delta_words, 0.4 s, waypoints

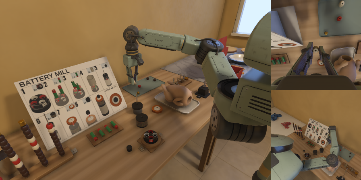R -31 373 757, -2 100 4, 83 -1 56, 18. Base. Camera 510, -3 50 86, 100 5 0

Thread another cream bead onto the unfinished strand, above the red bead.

R left 47 up 24 near 89 ccw 2 tipleft 1 close 3 B500500500
